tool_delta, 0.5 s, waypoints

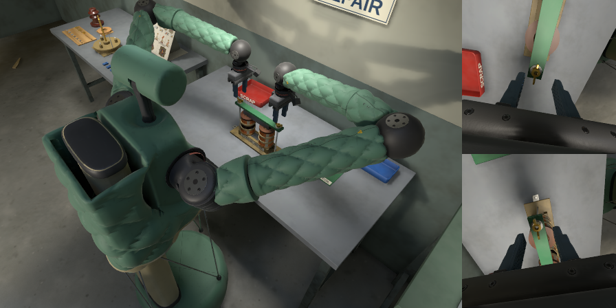R 200 842 990, 0 100 0, -73 0 -68, 46. L 34 841 1167, 0 100 0, -73 0 -69, 46. Base. Camera 1092, -1 74 68, 100 1 0

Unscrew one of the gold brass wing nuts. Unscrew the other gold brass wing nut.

R497495548499499501500 L495494548500500504500 B500500500
